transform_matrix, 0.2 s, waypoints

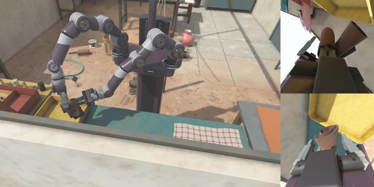R 534 -331 240, 24 24 -94, -70 -64 -34, 94. L 515 -303 219, 67 -73 -13, 69 68 -24, 9. Base. Camera 1115 322 1032, -70 -23 -68, -34 94 3
right matrix: 0.678 -0.695 0.239 0.534 -0.735 -0.636 0.236 -0.331 -0.012 -0.336 -0.942 0.240; gripper: 0.094
left matrix: -0.265 0.692 0.671 0.515 -0.069 0.681 -0.729 -0.303 -0.962 -0.240 -0.132 0.219; gripper: 0.009
base: 0.000 0.000 0.000

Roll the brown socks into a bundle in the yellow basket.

right matrix: 0.678 -0.693 0.246 0.546 -0.735 -0.636 0.234 -0.321 -0.006 -0.339 -0.941 0.205; gripper: 0.054
left matrix: -0.264 0.693 0.671 0.515 -0.069 0.680 -0.730 -0.303 -0.962 -0.239 -0.132 0.220; gripper: 0.005
